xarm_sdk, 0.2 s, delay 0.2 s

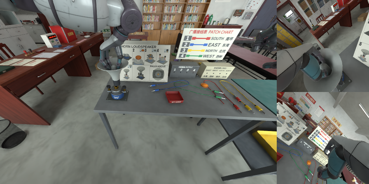R 661 -395 1145, 40 -13 -91, 91 12 39, 40, tips 22 17 145, 22 99 147, 9 54 93. L 718 221 1038, -1 0 -100, -13 -99 0, 26, tips 23 -34 153, 30 -82 154, 5 -79 154. Base. Camera 251 13 1274, 74 11 -66, 14 -99 0
right.set_servo_cartesian([660.9, -394.7, 1144.8, 156.8, 9.7, 93.4])
right.set_gripper_position(283)
right.move_thumb(22.3, 16.7, 145.1)
right.move_index(21.9, 99.2, 146.6)
right.move_middle(8.6, 54.3, 92.7)
left.set_servo_cartesian([718.5, 220.5, 1038.0, -179.8, 0.5, -7.6])
left.set_gripper_position(186)
left.move_thumb(23.4, -34.0, 153.0)
left.move_index(30.2, -81.7, 154.4)
left.move_middle(4.9, -79.1, 154.4)
base.move(0.0, 0.0, 0.0)

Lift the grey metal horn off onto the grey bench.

right.set_servo_cartesian([661.3, -395.3, 1143.8, 156.8, 9.6, 93.4])
right.set_gripper_position(285)
right.move_thumb(21.3, 16.6, 145.1)
right.move_index(21.4, 99.3, 146.0)
right.move_middle(8.6, 54.0, 93.5)
left.set_servo_cartesian([702.0, 120.7, 1036.4, -180.1, 0.4, -49.6])
left.set_gripper_position(79)
left.move_thumb(25.2, -71.9, 138.1)
left.move_index(28.7, -56.6, 145.4)
left.move_middle(6.5, -66.2, 149.0)
base.move(0.1, -0.1, 0.0)
